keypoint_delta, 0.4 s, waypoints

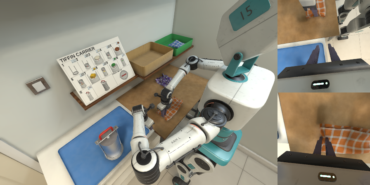R 167 886 655, 2 100 2, 75 -3 67, 14. L 29 784 483, 22 95 22, 71 0 -71, 39. Base. Camera 900, -3 69 73, 100 5 0

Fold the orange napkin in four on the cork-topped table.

R505503504507500507496500496 L500501499501500502501499502 B499500500
